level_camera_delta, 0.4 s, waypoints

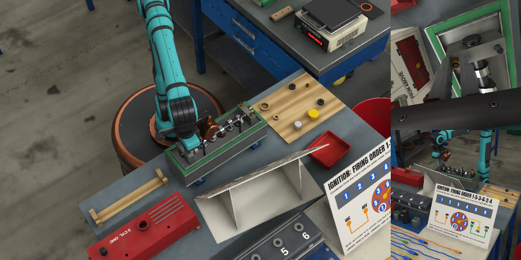R -120 1389 905, 0 100 -1, -47 1 88, 12. Camera 1553, -6 81 58, 100 7 0

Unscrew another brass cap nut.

R500498500500412500488
